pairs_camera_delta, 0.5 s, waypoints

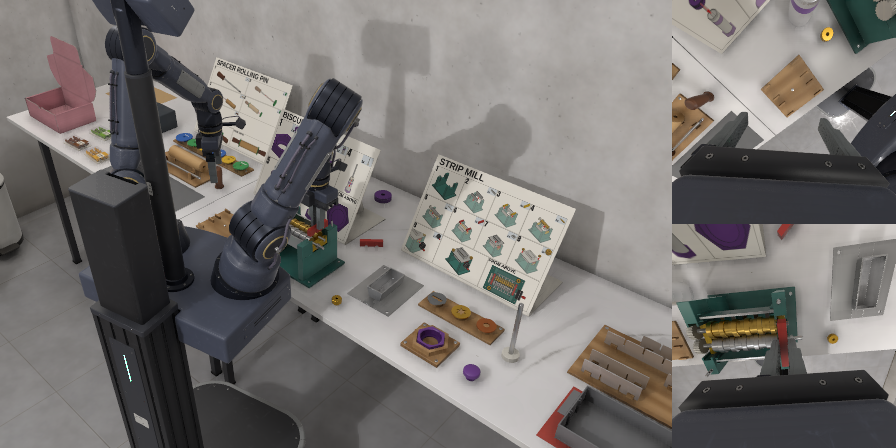R -50 -3 1730, 0 82 57, 74 38 -56, 11. L -357 -163 1910, 1 82 57, 4 57 -82, 102. Base. Camera 1148, 0 -82 -57

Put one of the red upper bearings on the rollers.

R: position x=-2 y=+5 z=+6 rotation rx=+0.2 ry=-0.1 rz=+0.1 grip=-11 | L: position x=+0 y=+0 z=+0 | base forward=+0 left=+0 turn_left=+0.0
